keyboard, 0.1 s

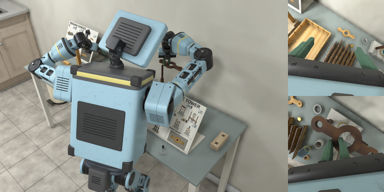R 126 902 1507, -1 98 20, 100 0 1, 16. L -342 839 1584, 26 72 64, 93 0 -37, 110. Base. Camera 1207, -2 61 79, 100 3 0

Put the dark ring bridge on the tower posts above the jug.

R> d1 f8 w1 x16
